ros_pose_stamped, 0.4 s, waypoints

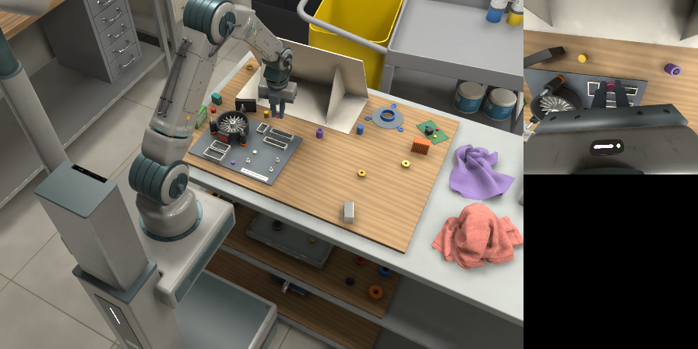R 559 -55 82, 0 0 -100, 21 -98 0, 15. Base. Camera -474 -606 1180, 55 33 -77, 48 -88 -3
pose: {position: {x: 0.5589, y: -0.0551, z: 0.0822}, orientation: {x: 0.995, y: 0.104, z: 0.000, w: 0.001}}
gripper: {position: 0.0148}
base: {forward: 0.0000, left: 0.0000, turn_left: 0.000}

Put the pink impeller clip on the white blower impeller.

pose: {position: {x: 0.5018, y: 0.0233, z: 0.1041}, orientation: {x: 0.995, y: 0.102, z: 0.002, w: 0.000}}
gripper: {position: 0.0075}
base: {forward: 0.0002, left: 0.0000, turn_left: 0.000}
